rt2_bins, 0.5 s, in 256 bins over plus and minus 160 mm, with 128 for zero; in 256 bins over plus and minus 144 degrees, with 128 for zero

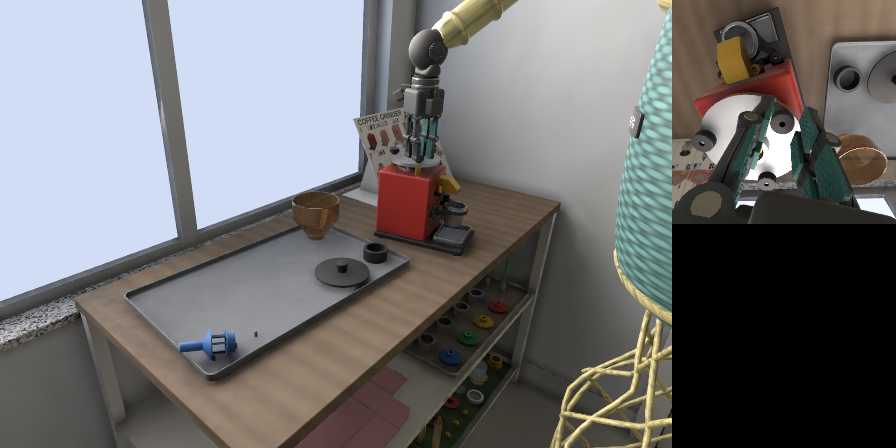R 562 -439 1033, 0 0 -100, 61 79 0, 29. Base. Camera 301 628 1327, 38 -83 -42, -91 -42 1

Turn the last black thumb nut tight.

0 128 128 125 128 128 175 189 128 128 128
